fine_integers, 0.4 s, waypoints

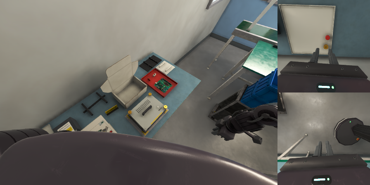R 307 -400 133, 0 1 -100, -87 49 0, 12. L 11 734 99, 1 -1 -100, -78 63 -1, 30. Base. Head 10 58. Camera 118 13 740, 52 9 -85, 17 -99 0
30734,-39983,13253,-15828,27105,108,1248,1089,73419,9927,-13575,28274,-163,3047,0,0,0,1729,10110

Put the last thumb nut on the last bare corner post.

30828,-39907,13246,-15834,27112,112,1248,1019,75427,6421,-15549,27329,-24,3047,14,-9,2,1715,10109
